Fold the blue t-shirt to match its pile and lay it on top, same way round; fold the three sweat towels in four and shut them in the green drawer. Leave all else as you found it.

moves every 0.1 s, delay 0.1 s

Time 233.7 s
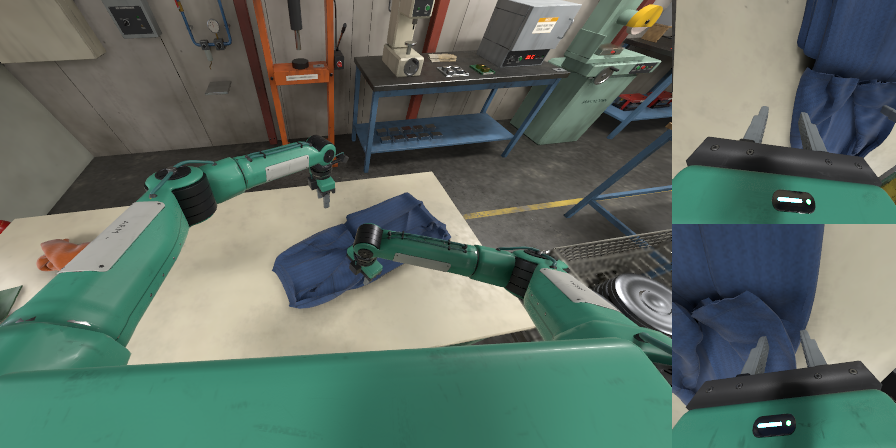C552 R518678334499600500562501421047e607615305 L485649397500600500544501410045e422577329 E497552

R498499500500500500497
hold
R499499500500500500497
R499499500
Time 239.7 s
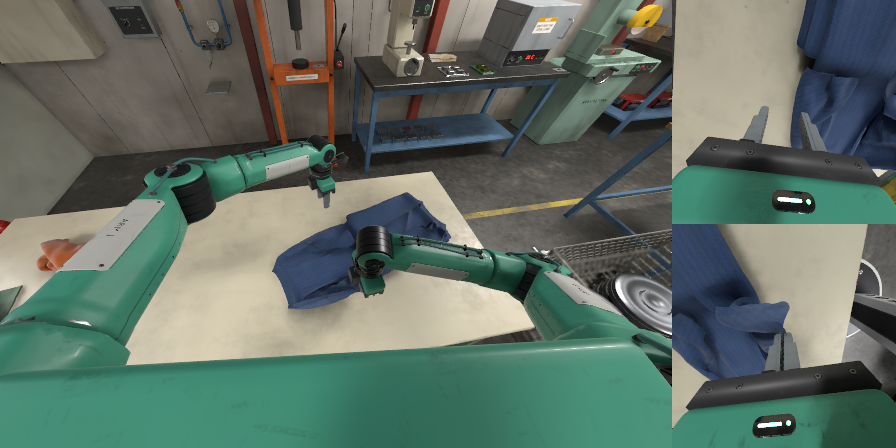C552 R517654314499600500526500403002e607616304 L485649397500600500544501410045e422576330 E497552

L516513466
L515512467
L515512467
L515513467
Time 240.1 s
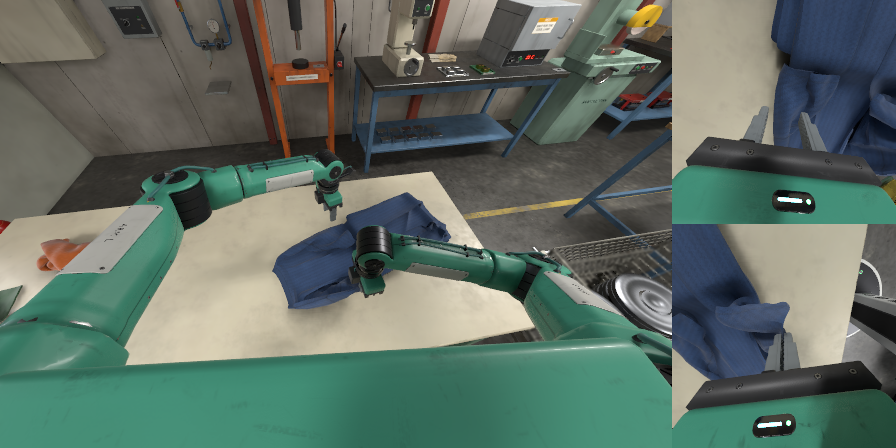C552 R517654314499600500526500403002e608616304 L492654384499600501544501410045e419580328 E497552

L514514472
L513514479e507508499
L512515483e509508499
L511515485e508509498
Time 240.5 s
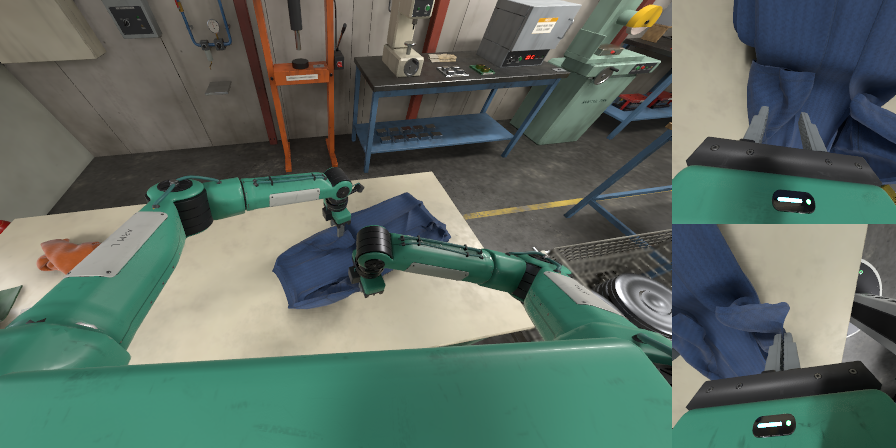C552 R517654314500600500526500403002e608616304 L498661372499600501544501410045e420584327 E497552

L511515486
L510514487
L506509491
hold
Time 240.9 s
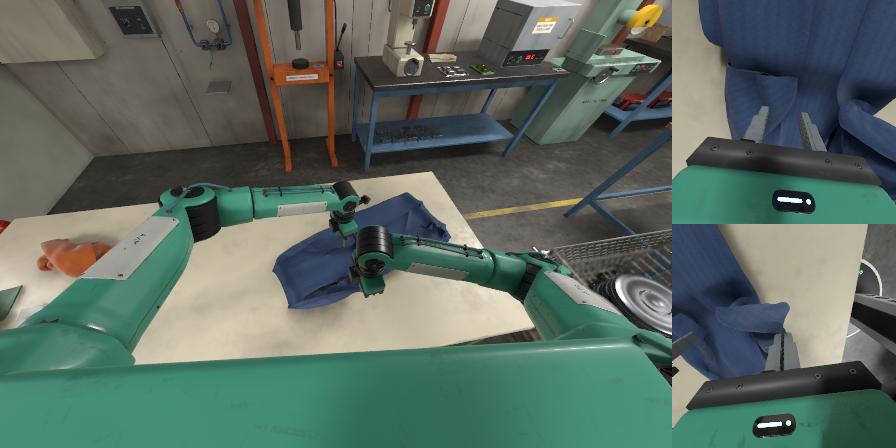C552 R517654314499600500526500403002e607616304 L503668366499600501544501410045e423588327 E497552

hold
L499499499
L499500499
L499504499
L500508499
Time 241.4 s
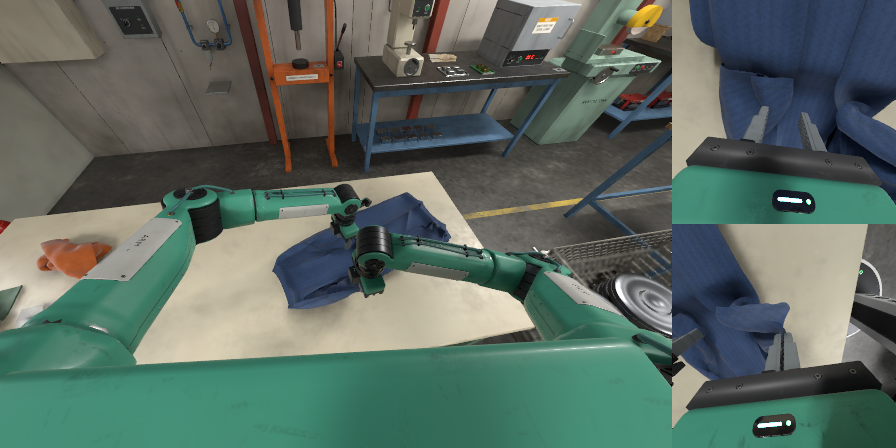C552 R517654314499600500526500403002e607616304 L504669366499600501544501410045e423589326 E497552

L500511498
L500511498
L499511499
L500510499
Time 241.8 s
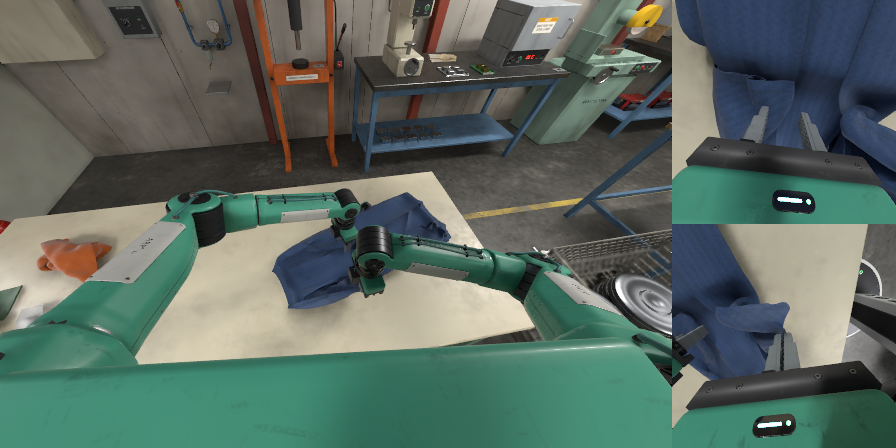C552 R517654314499600500526500403002e607616304 L504674365499600500544501410045e425592325 E497552

L500510499
L500510499
L500506499
hold
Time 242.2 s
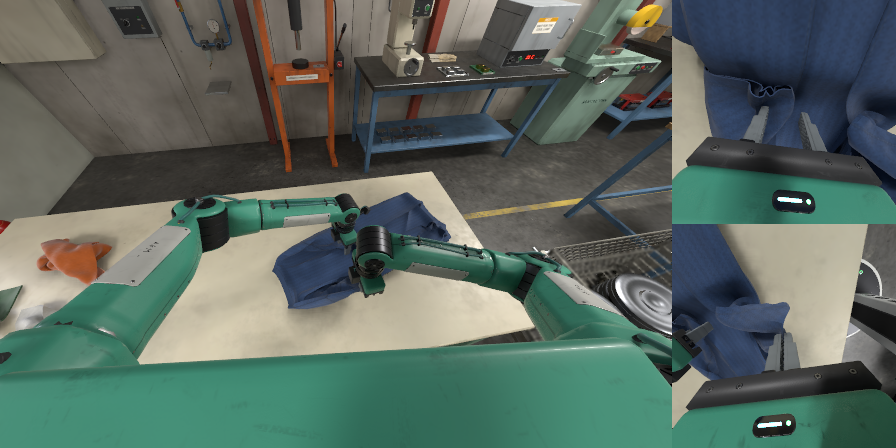C552 R517654314499600500526500403002e607616304 L504679365499600501544501410045e426594325 E497552

hold
hold
L498499499500500500497
L498499500
L499499500500500500497
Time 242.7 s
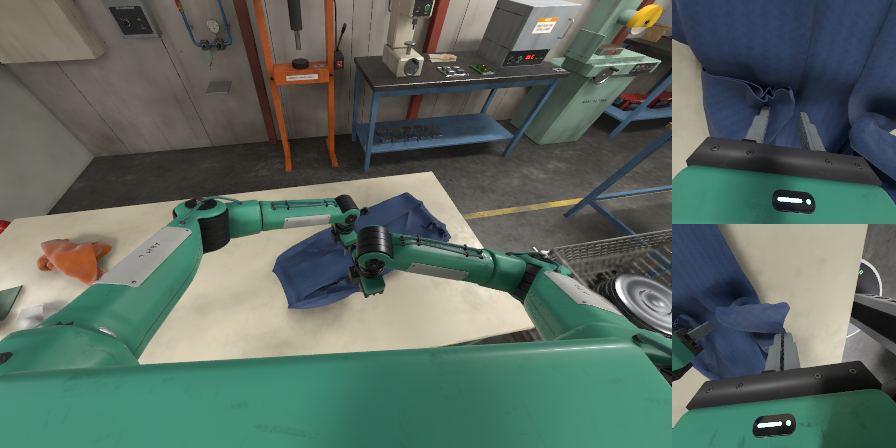C552 R517654314499600500526500403002e607616304 L504679366499600501544501410042e426594325 E497552

L499499500
L499499500500500500497
L499499501
L499499500500500499497
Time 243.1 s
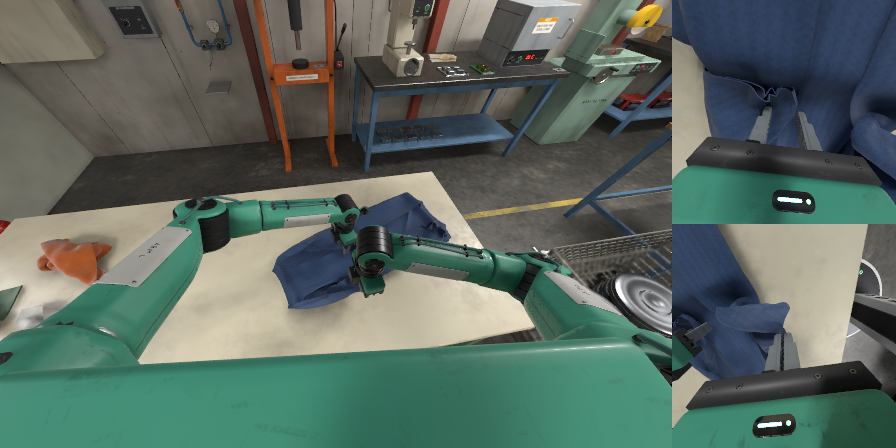C552 R517654314499600500526500403002e607616304 L504679366499600500544501410036e426594325 E497552

L499499500
L499499500500500500497
L499499500
L499499500500500500497
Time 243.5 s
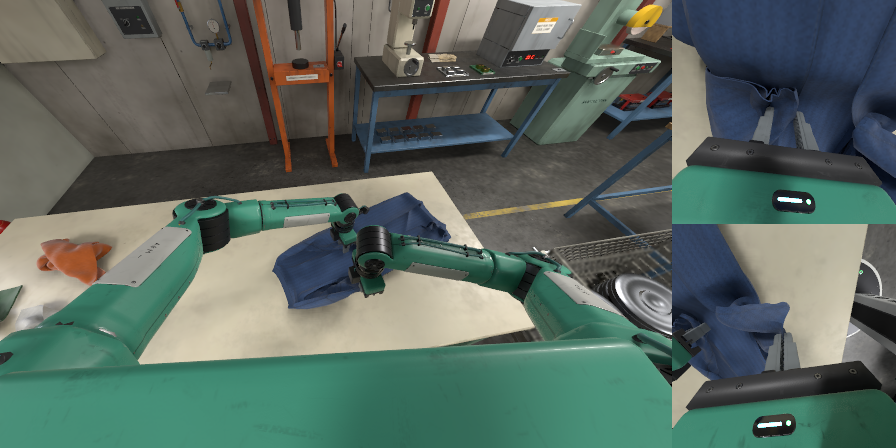C552 R517654314499600500526500403002e608616304 L504679367500600500544500410030e426594324 E497552

L498499500
L498499500500500500497
L499499500
L499499501501500500497
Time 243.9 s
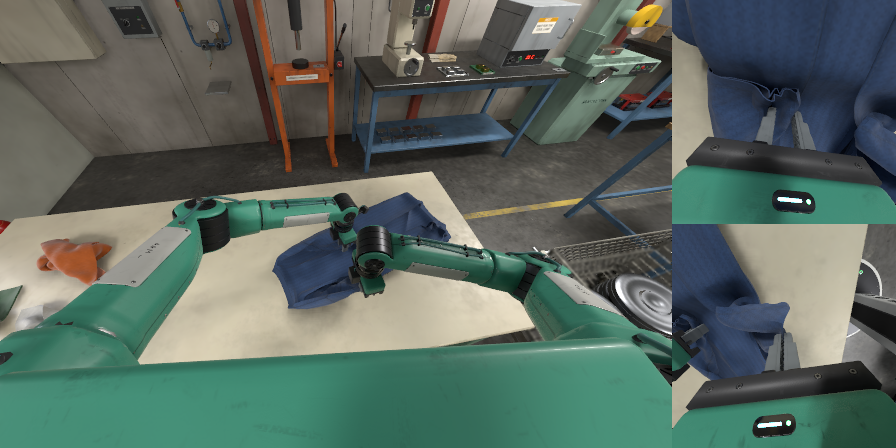C552 R517654314499600500526500403002e607616304 L503680367500600500544500410024e426594324 E497552

hold
L499499500500500500497
L499499500
L499499500500500500497
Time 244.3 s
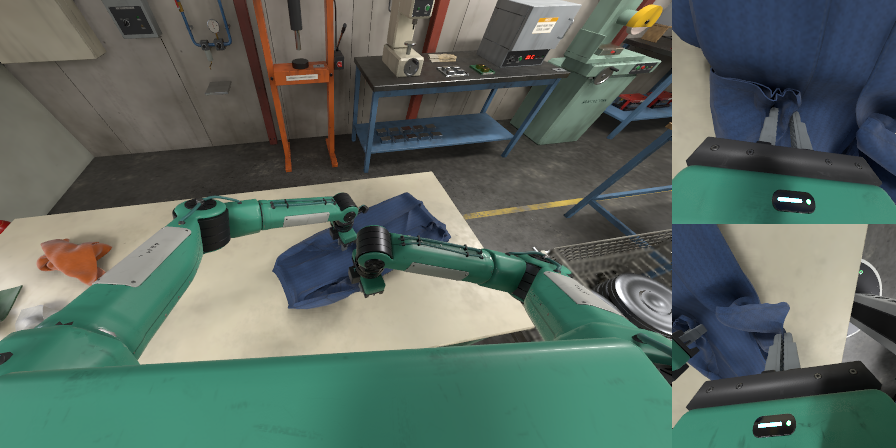C552 R517654314499600500526500403002e607616304 L503679368500600500544500410018e426594324 E497552

L498499500
L498499500500500500497
L499499501
L499499501500500500497
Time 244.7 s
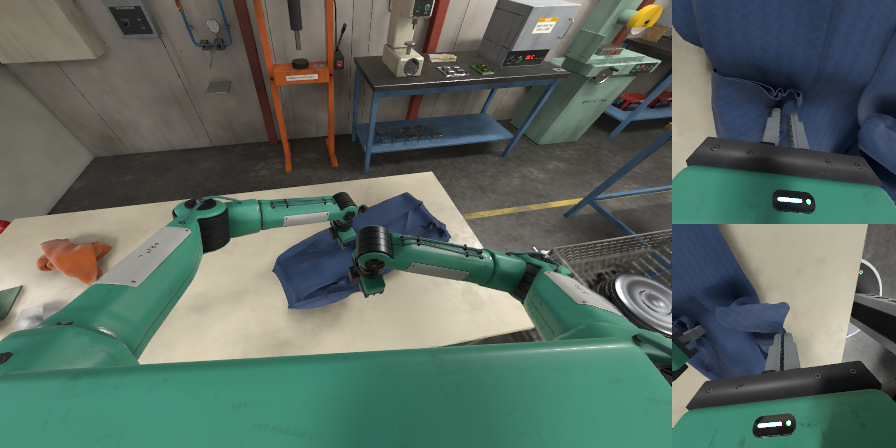C552 R517654314499600500526500403002e607616304 L503679368500600500544500410012e426594324 E497552

hold
L498499500500500500497
hold
L499499500
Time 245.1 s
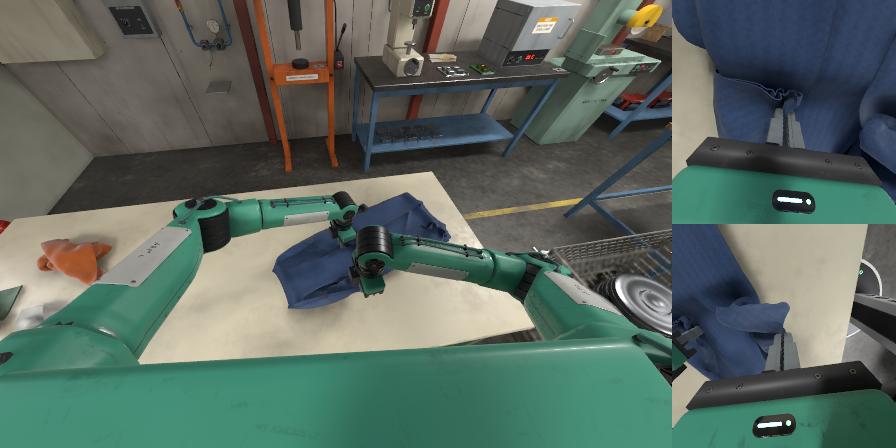C552 R517654314499600500526500403002e607616304 L502679369500600500544500410005e426594325 E497552

hold
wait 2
L499499499501500500497
Le501498501
hold
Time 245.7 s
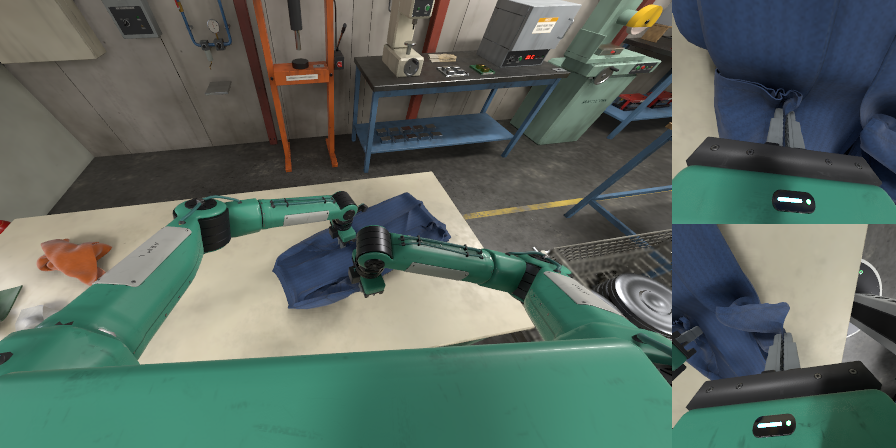C552 R517654314499600500526500403002e607616304 L502679369500600500544501410004e426594325 E497552

L500499499500500500504
hold
hold
hold
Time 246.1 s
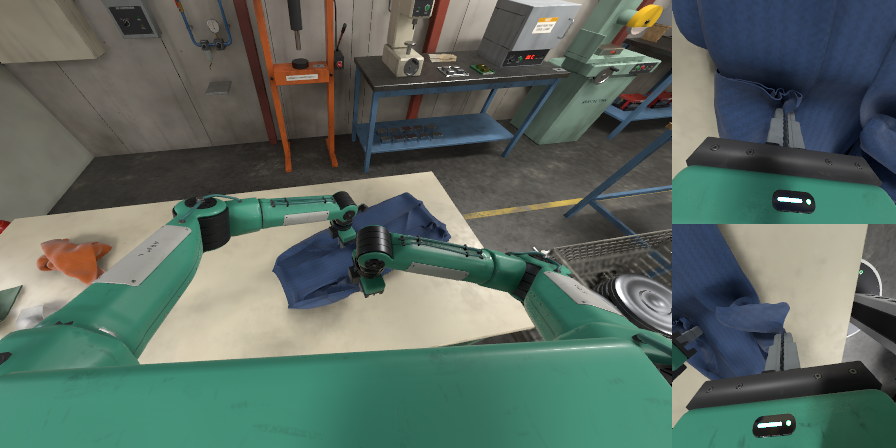C552 R517654314499600500526500403002e607616304 L502679369499600501544501410004e426594325 E497552

hold
L498490501
L498480502
L498476503
L498477502
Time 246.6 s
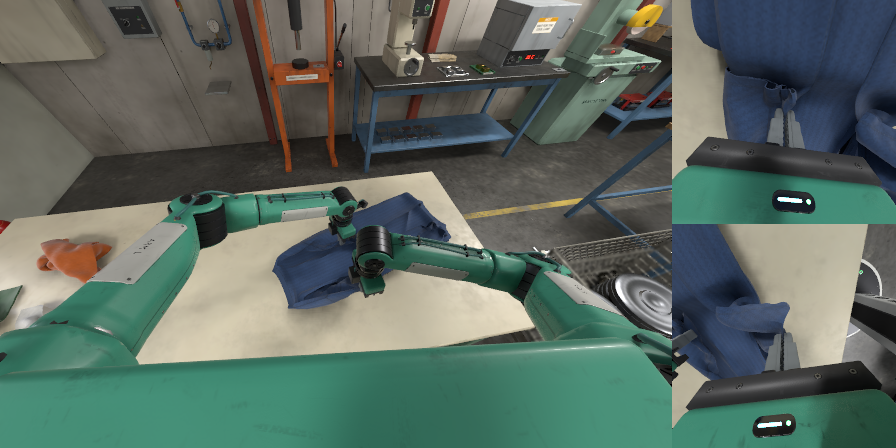C552 R517654314499600500526500403002e607616304 L502674370500600501544501410004e425592325 E497552

L495477503
L492479503500498500500e492487503
L488482505500497500500
L485484505500496500500
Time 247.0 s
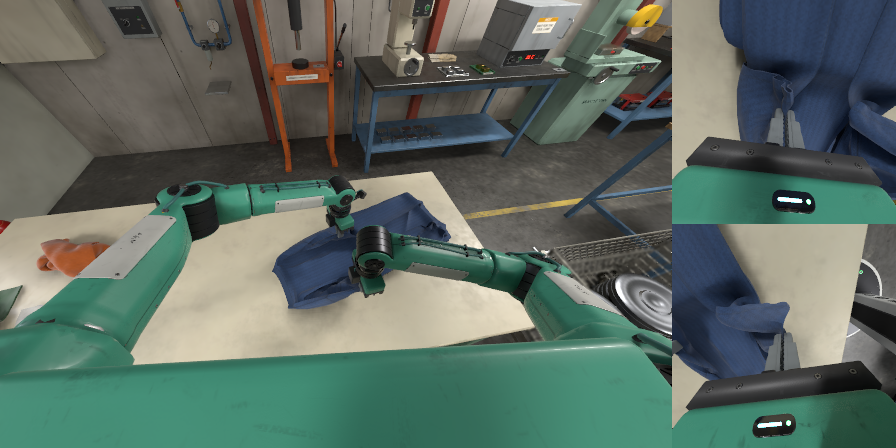C552 R517654314499600500526500403002e607616304 L499665372499600501546501411004e422586327 E497552

L483485505500495500500
L483484506500495500500
L483485505500495500500
L483485505500496500500
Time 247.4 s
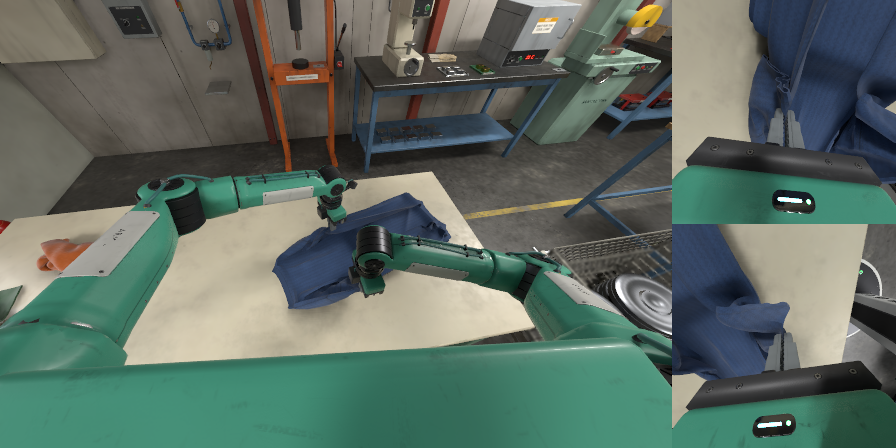C552 R517654314499600500526500403002e608616304 L493658374500600501552501415004e416583327 E497552

L483484505500495500500
L484484505500495500500
L483485505500495500500
L484486505499496500500
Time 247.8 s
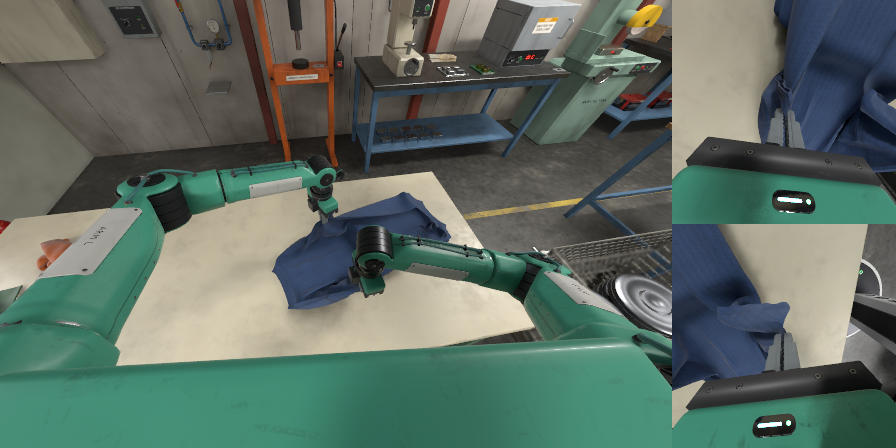C552 R517654314499600500526500403002e608616304 L485652377500600501558501419004e409579326 E497552

L490491503500497500500e496492501
Le500496501
L500499499500500500500
hold
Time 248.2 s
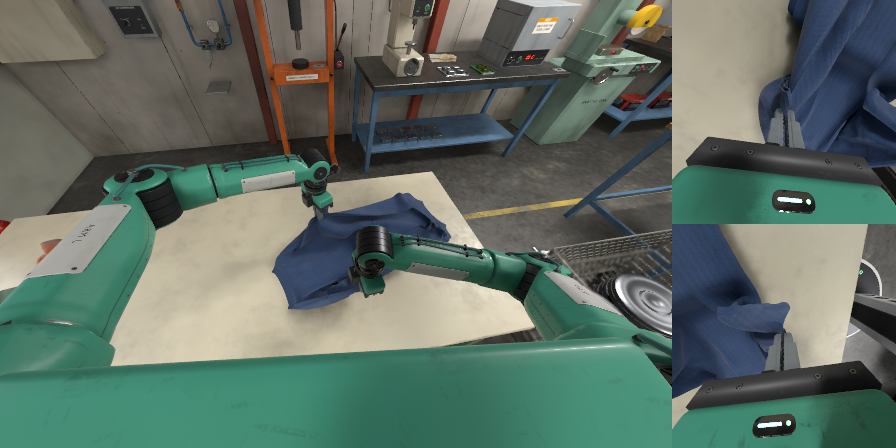C552 R517654314500600500526500403002e608616304 L482649378500600501561501421004e406576326 E497552

hold
L500499498
hold
hold
